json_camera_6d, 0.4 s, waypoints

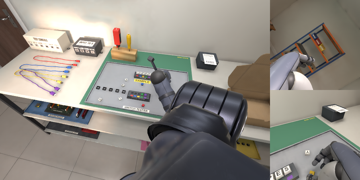R 144 -75 811, -25 16 95, 89 -36 30, 10, tips 15 29 125, 16 65 125, 7 43 74, -10 40 66, -21 39 59. L -601 42 74, -61 -68 40, 79 -46 42, 96, tips 15 12 123, 21 -106 124, 4 -106 125, -13 -107 122, -28 -104 102. Base. Head -52 50. Camera 1480, 0 -64 -77
{"right": {"position": [0.144, -0.075, 0.811], "rotation": [-0.388, -0.920, 0.054, 0.886, -0.356, 0.296], "gripper": 0.010, "thumb": [0.015, 0.029, 0.125], "index": [0.016, 0.065, 0.125], "middle": [0.007, 0.043, 0.074], "ring": [-0.010, 0.040, 0.066], "little": [-0.021, 0.039, 0.059]}, "left": {"position": [-0.601, 0.042, 0.074], "rotation": [0.101, -0.569, -0.816, 0.786, -0.458, 0.416], "gripper": 0.096, "thumb": [0.015, 0.012, 0.123], "index": [0.021, -0.106, 0.124], "middle": [0.004, -0.106, 0.125], "ring": [-0.013, -0.107, 0.122], "little": [-0.028, -0.104, 0.102]}, "base": [0.000, 0.000, 0.000], "head": [-0.909, 0.879]}

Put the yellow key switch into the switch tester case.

{"right": {"position": [0.147, -0.060, 0.834], "rotation": [-0.381, -0.923, 0.057, 0.891, -0.349, 0.291], "gripper": 0.011, "thumb": [0.016, 0.029, 0.125], "index": [0.015, 0.065, 0.126], "middle": [0.007, 0.043, 0.074], "ring": [-0.010, 0.040, 0.066], "little": [-0.021, 0.039, 0.058]}, "left": {"position": [-0.600, 0.042, 0.074], "rotation": [0.102, -0.568, -0.817, 0.786, -0.458, 0.416], "gripper": 0.096, "thumb": [0.015, 0.012, 0.123], "index": [0.021, -0.106, 0.124], "middle": [0.004, -0.106, 0.125], "ring": [-0.013, -0.107, 0.122], "little": [-0.028, -0.104, 0.102]}, "base": [0.000, 0.000, 0.000], "head": [-0.908, 0.879]}
